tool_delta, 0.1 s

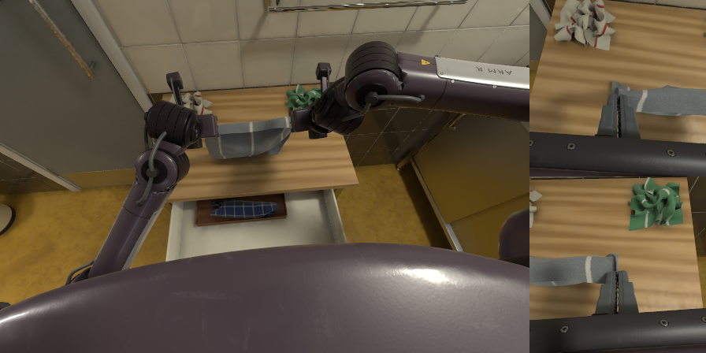R 103 445 406, -13 78 61, 98 0 20, 2. L -167 445 379, -7 78 62, 100 1 10, 2. Base. Camera 786, 0 88 47, 100 0 0

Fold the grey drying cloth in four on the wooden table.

R516498475499506501501 L517498475500506500501
